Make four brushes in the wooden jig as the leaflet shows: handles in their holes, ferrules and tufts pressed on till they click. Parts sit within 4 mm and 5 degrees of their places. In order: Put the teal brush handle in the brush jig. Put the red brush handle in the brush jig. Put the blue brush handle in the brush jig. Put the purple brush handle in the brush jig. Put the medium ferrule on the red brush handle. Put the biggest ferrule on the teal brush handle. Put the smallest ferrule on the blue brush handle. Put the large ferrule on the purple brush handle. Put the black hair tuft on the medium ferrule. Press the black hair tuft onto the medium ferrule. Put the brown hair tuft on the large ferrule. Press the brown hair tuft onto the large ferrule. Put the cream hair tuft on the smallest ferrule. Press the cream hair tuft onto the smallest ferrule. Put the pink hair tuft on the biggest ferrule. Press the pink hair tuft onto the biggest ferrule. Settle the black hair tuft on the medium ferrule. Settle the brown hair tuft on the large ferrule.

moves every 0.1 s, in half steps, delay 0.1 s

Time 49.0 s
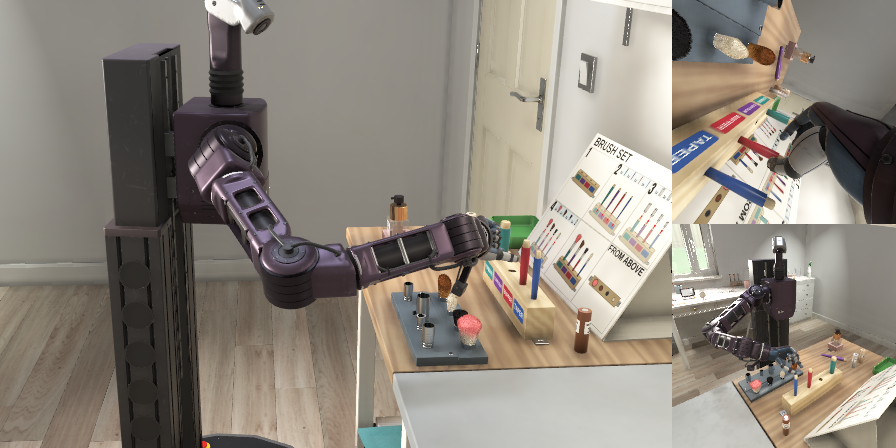C519 R574630589584542534462501592017t513519604i513560605m506537562r492534555l482533550e485619537

R462506607482494538500
R472510604482494538500
R480516600481494539500
R486518595481496539500
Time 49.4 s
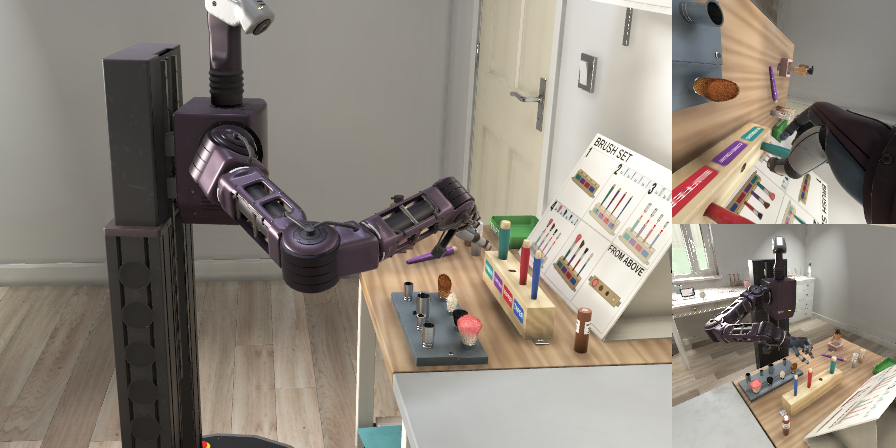C519 R567632609570565530459502591017t513519604i513560605m506537562r492534555l482533550e492614539

R490520594481496539500
R492520593482496538500e579480570
R492522593481494537500
R492520593481496537500
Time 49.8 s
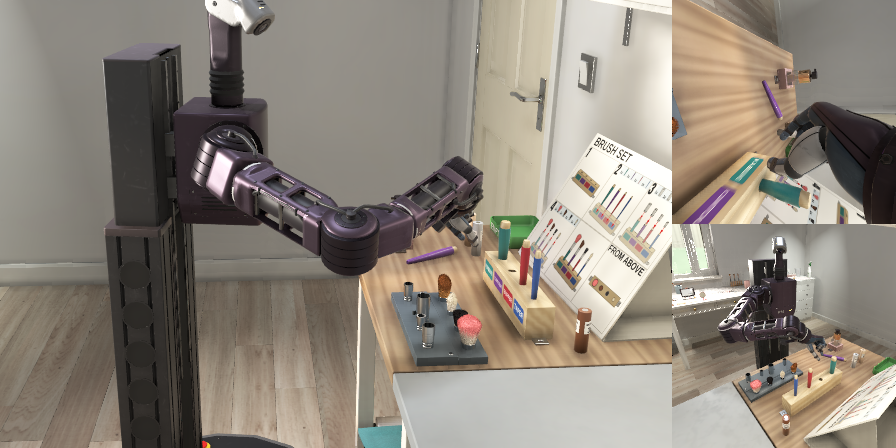C519 R564637626549584523455502590017t513519604i513560605m506537562r492534555l482533550e507611551

R490520594481496537500
R491522596481496539500e562476599
R491524596481494539500e557464606
R493522594481496537500e551454611
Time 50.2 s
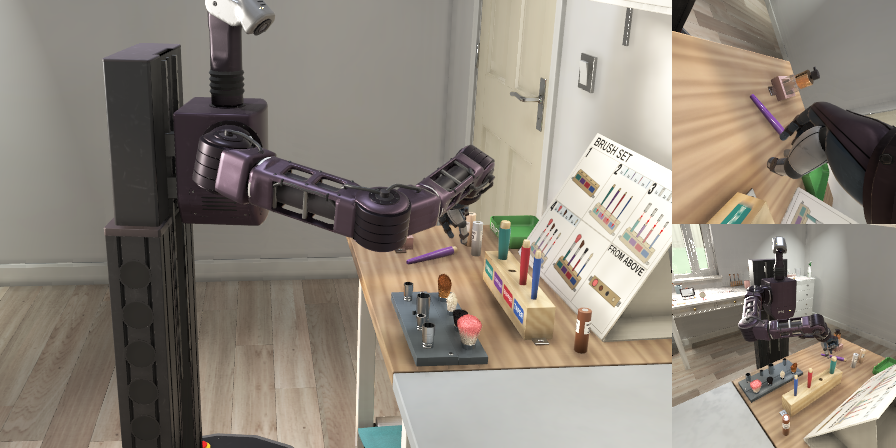C519 R562642646523597511452501587017t513519604i513560605m506537562r492534555l482533550e522606573

R493522592483496535500e539460616
R492522585483496533500e529468619
R494518570486496527500e518478610
R494512552490498519500e510490588
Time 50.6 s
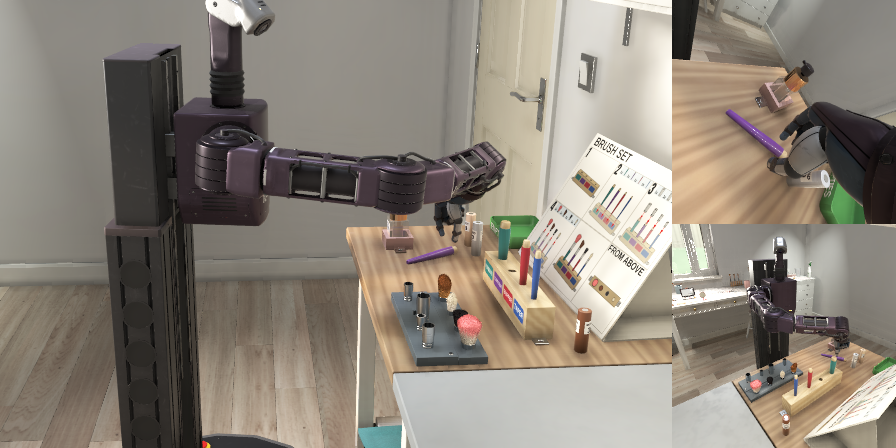C519 R560647660502600501449500586017t513519604i513560605m506537562r492534555l482533550e528600590

R497506531495500512500e501496551
hold
R498502504
hold
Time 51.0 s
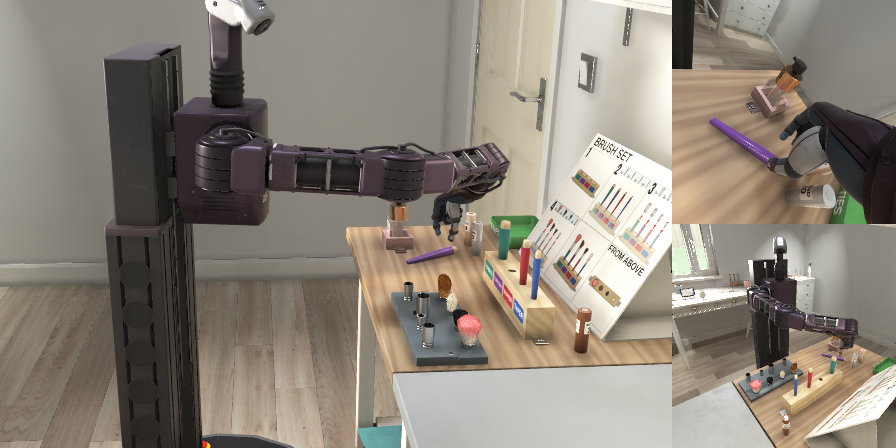C519 R560648665495600498449499586017t513519604i513560605m506537562r492534555l482533550e529599603

hold
R498512501
R498524501e498504501
R498536501e498506504
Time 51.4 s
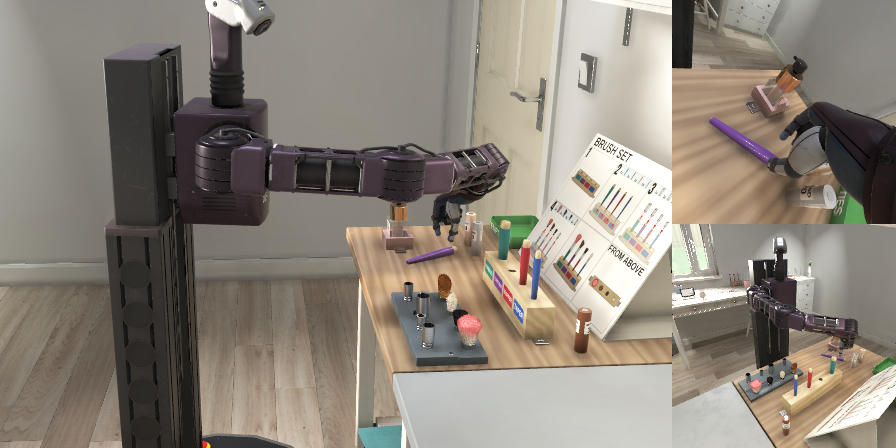C519 R560649665495600498449499586017t513519604i513560605m506537562r492534555l482533550e529599602

R498538501499500498500
R497536500
R497530500
R500518500
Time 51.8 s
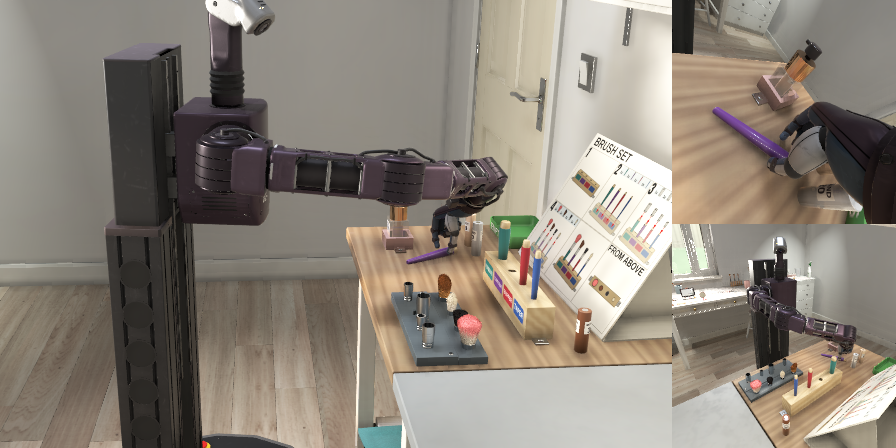C519 R559657665495600497449500586017t513519604i513560605m506537562r492534555l482533550e529602603

hold
hold
Rt500505500i500495500
hold
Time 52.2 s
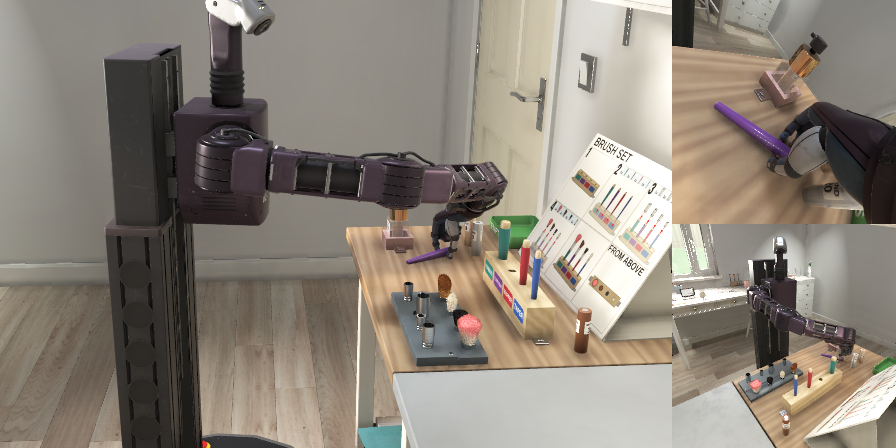C519 R560658665496600497449500586017t513519604i513560605m506537562r492534555l482533550e528603604

Ri500495500
Rt500504500i500495500
Ri500495500
Rt500503500i500495500
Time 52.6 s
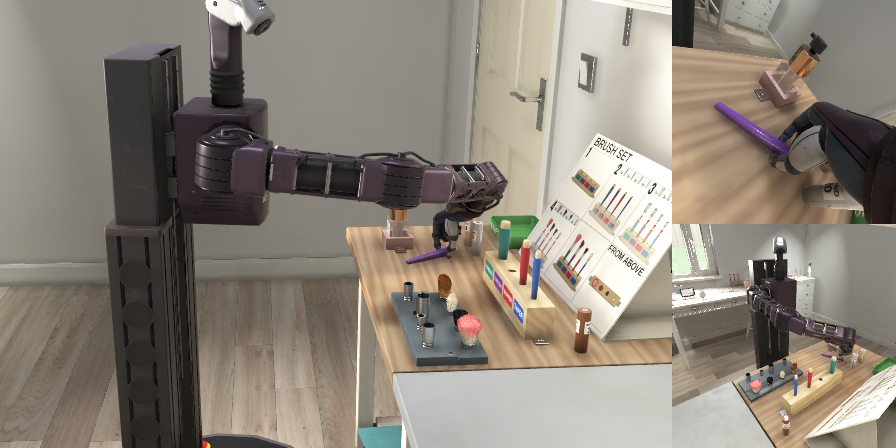C519 R560658665496600497449500586009t513524604i513554606m506537562r492534555l482533550e528603604

Ri500497499
Rt500507498i501493497m500500498r500500499l501500499
Rt501511497i502489496m500500497r500500497l501500498
Rt501511496
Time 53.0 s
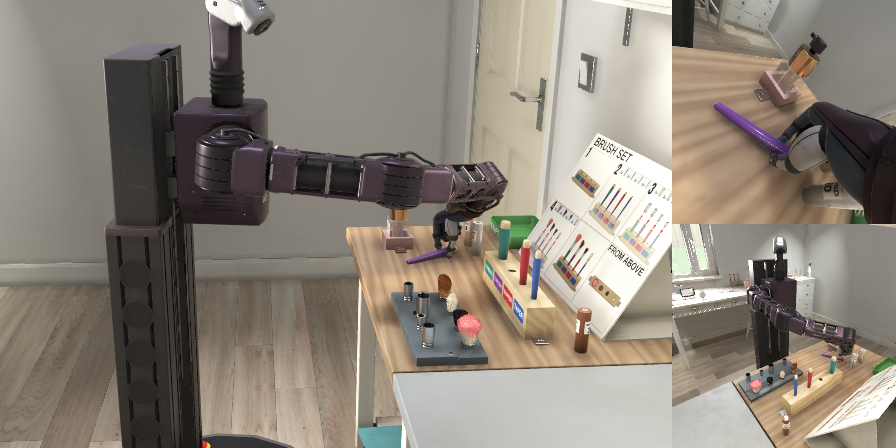C519 R560658665496600497449500586007t513525604i513552605m506537561r492534554l482533549e528603604

R497496503t501512497i502489497m500500497l500500498
R498486501r499500498l500500498
R497470500t501511497m500500497r499500498
R501448494502500496500r500500498l500500498
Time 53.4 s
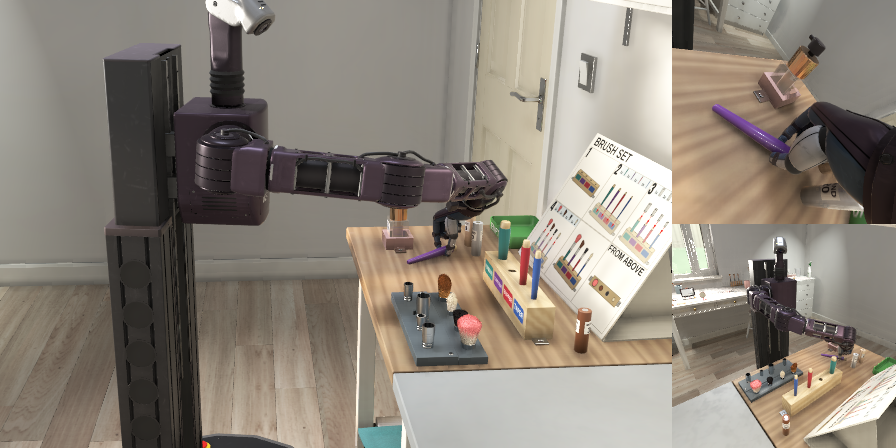C519 R560656665496600497449500586006t513526604i513552605m506537558r492534551l482533547e529602604

R503432487505500491500
R507430471512500480500m500500498r500501498l500501498e498454432
R511436457518500469500
R515442446522498464500
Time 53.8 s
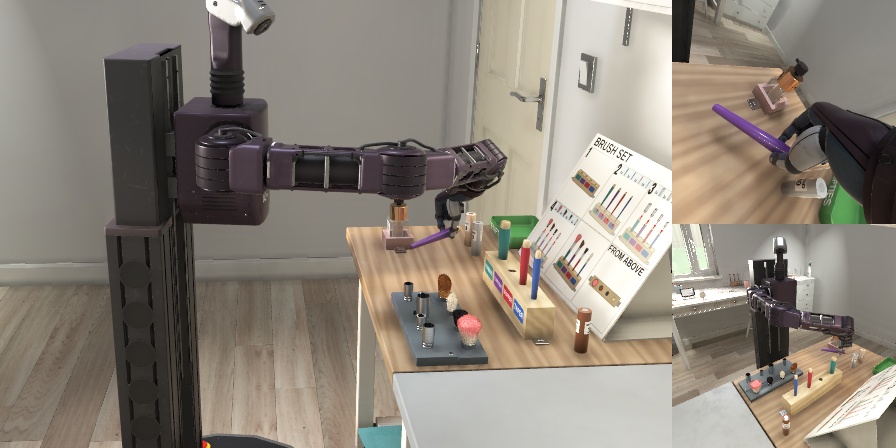C519 R561645662505600502449500586006t513526604i513552605m506537555r492535549l482534545e529596597

R514444444525498461500m500500498r500501498l500501499
R515446446525500461500
R515448446523500462500
R516448448523500462500
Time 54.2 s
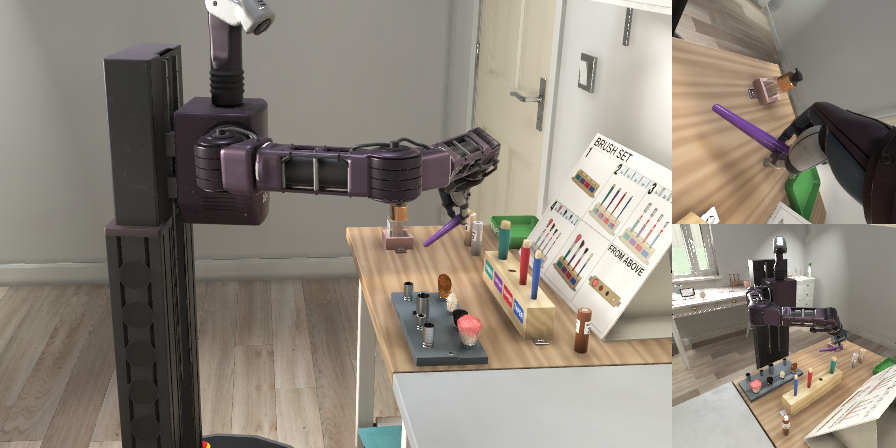C519 R565634652530594518449500586006t513526604i513552605m506537553r492536547l482535543e525592577

R516450448523498462500e463500424
R516456445522498461500
R518462443522500461500
R517474442522500461500
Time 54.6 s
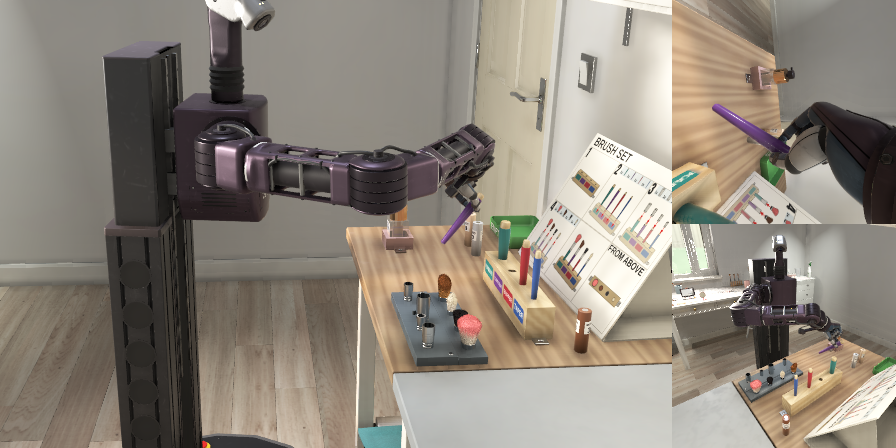C519 R569624641552580531448500585006t513526604i513552605m506537553r492536547l482535543e518591562

R518478441523500462500
R520486439523500462500
R523490440523500462500
R524494438522500461500
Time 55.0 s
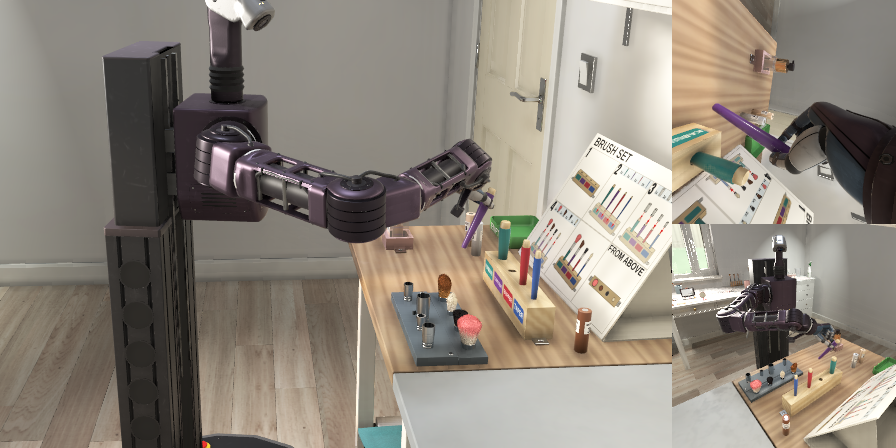C519 R574620630569559542448500586006t513526604i513552605m506537553r492536547l482535543e509598551

R523496437522498461500
R521498438522498461500e461556475
R521498441523500462500e467554483
R522500448522500466500e475558495
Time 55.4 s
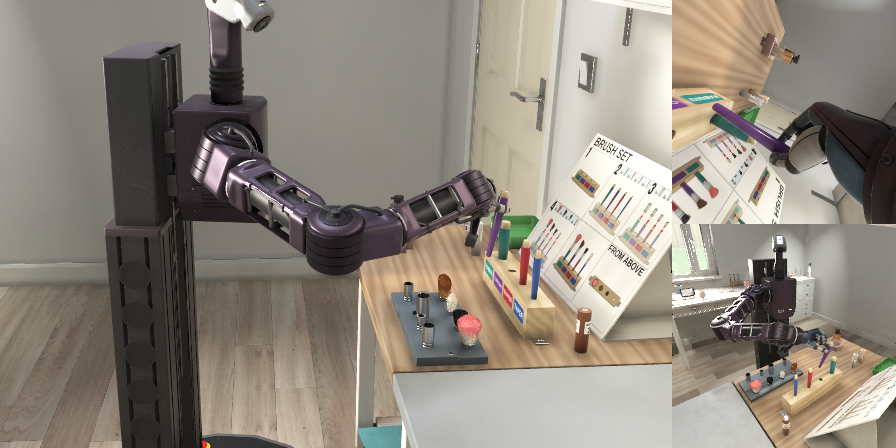C519 R579619618580533550447500585006t513526604i513552605m506537553r492536547l482535543e501609545

R520502455517500470500e482558507
R514508467512500477500e488552510
R509510477507500484500e491540510
R505506488505500491500
